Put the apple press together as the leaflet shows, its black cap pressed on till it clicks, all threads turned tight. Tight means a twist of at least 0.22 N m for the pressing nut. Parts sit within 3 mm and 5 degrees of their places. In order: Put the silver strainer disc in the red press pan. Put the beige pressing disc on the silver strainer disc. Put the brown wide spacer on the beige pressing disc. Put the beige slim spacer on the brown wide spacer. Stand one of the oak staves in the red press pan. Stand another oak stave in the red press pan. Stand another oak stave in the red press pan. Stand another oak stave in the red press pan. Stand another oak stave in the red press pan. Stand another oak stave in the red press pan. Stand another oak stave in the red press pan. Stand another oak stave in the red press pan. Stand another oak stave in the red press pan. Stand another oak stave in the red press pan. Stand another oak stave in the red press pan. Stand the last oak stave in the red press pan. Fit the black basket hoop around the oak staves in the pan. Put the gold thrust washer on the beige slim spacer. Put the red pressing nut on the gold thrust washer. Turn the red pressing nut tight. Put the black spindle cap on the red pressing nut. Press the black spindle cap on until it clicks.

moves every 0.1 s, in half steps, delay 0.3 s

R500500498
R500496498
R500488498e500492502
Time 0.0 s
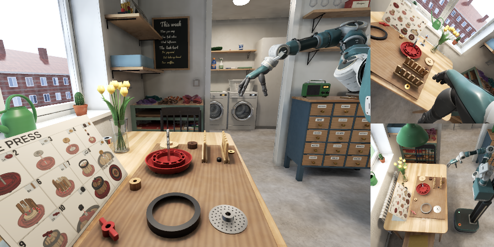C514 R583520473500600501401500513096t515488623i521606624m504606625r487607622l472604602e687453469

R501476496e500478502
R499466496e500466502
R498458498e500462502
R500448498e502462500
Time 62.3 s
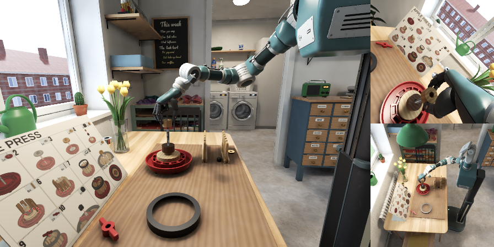C514 R479544432500600500402500478033t515521625i524569626m506570625r490543556l478542551e572497482

R503526505503500507500
R504536503503500505500
R502540500
R500556498
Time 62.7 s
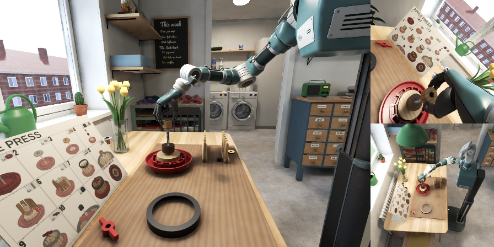C514 R479547433498600501403498478033t516521625i524570626m506570625r490543556l478542551e574498481

R500568498
R500564498
R502550498
R502526498
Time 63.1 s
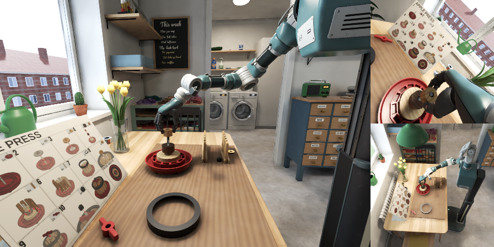C514 R479556433497600501403497478033t516521625i524570626m506570625r490543556l478542551e575501480

R500508498
R500500498
Rt499510498
Rt499508498i499495499m500497499
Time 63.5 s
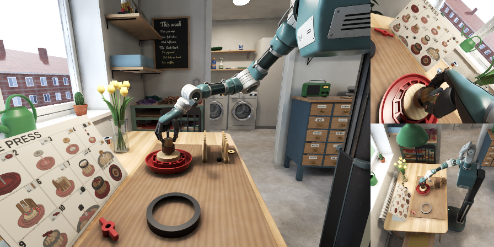C514 R479565433497600501403497478033t516521625i524570626m506570625r490543556l478542551e576505477

Rt500503500i500498500m500499500
Rt501499500i500501500m500501500
Rt501499500i500502500
Rt500498500i500502500m500502500
Rt500498500i500503500m500503500
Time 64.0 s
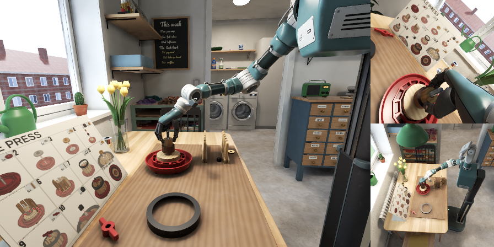C514 R479565433497600501403497478034t516521624i524570626m506570625r490543556l478542551e576505477

Rt500495500i500506500m500505500r500499501l500499501
Rt499497500r500498504
Rm500503500r500499503l501499503
Rt499500500i500501500r500499507l501498506
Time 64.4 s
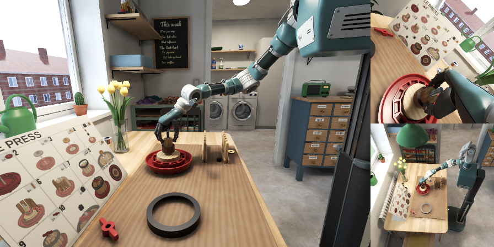C514 R479565433497600501403497478041t516518625i524574626m506574625r490543556l478542551e576505477

R502494498t499501500r500499505
R502470498r500499505l500500503
R502440498r500500502l500500502
R507416497r500500502
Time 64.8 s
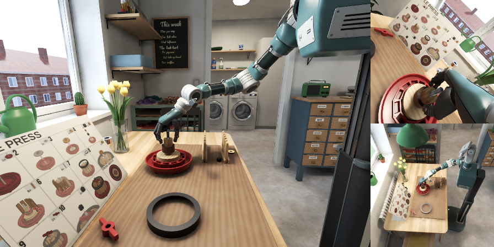C514 R479565433497600501403497478046t515516625i524578626m506576625r490541562l478540556e576505477

R518408501500502500500t500504500i500495500m500497500l501499502
R547428508500510500500t500509500i500490500m500492500e529470535
R577462515498518498500t500506500i500493500m500494500
R594498518499522496500t500506499i499496499m500497499r500500499l500500499
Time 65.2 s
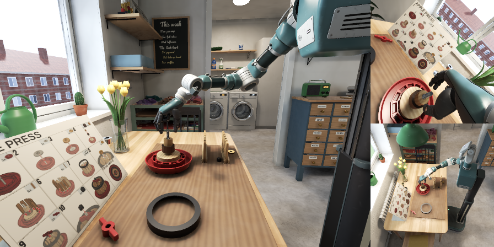C514 R480549434496600501402497478044t515517625i524577626m506576625r490540566l478539559e576500481

R598520518499524496500t500501500i499496500m500498500r500499500l500501500
R599534516498524498500t500504500i500495500m500495500r500500501
R594538518498522498500m500496501r500500501l500500501
R588546517498520498500t500502500m500498500
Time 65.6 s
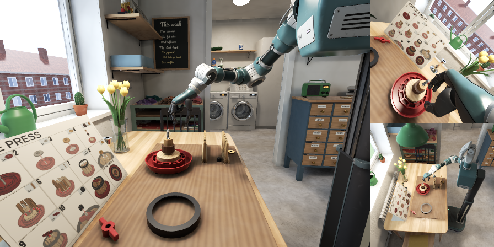C514 R496545437498600501400498491030t515525624i524569625m506570625r490540566l479539559e587497487

R577556515500520498500t500505499i500497499m500498499r500500499l500500499
R548562506500512498500t500502500i500500499m500498500l501500500
R520560499t500504499i499498499m500498499l500500499
R504538499t500506498i499497499m500497499r500501498l500500498
